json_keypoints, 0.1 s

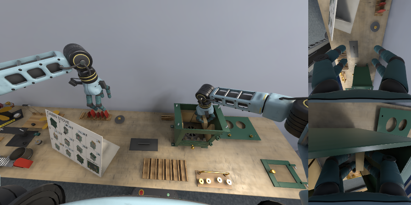R 506 -279 207, -1 -31 -95, 3 -95 31, 14, tips 19 -14 130, 19 16 130, -19 15 130, -19 -15 130. L 454 269 386, 0 0 -100, 100 0 0, 63, tips 18 40 132, 19 -39 131, -19 -40 131, -19 39 132. Base. Camera 130 6 785, 64 4 -77, 6 -100 0
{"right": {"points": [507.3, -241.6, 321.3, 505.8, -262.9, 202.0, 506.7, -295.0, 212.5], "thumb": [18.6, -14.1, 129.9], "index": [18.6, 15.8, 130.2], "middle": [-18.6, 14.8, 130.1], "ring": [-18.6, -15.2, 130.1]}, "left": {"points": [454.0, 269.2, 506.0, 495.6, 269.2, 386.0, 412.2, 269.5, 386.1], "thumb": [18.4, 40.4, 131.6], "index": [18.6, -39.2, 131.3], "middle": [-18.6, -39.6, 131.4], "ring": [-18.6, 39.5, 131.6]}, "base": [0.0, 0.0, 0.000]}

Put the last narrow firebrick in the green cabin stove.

{"right": {"points": [507.6, -241.8, 320.5, 506.0, -261.5, 200.7, 507.0, -296.8, 212.2], "thumb": [18.6, -17.2, 129.9], "index": [18.6, 18.9, 130.2], "middle": [-18.6, 17.9, 130.1], "ring": [-18.6, -18.2, 130.1]}, "left": {"points": [454.5, 269.2, 505.9, 510.1, 269.1, 385.7, 398.4, 269.5, 386.0], "thumb": [18.4, 53.6, 131.4], "index": [18.6, -54.4, 131.1], "middle": [-18.6, -54.1, 131.2], "ring": [-18.6, 53.9, 131.4]}, "base": [-0.1, -0.1, 0.000]}
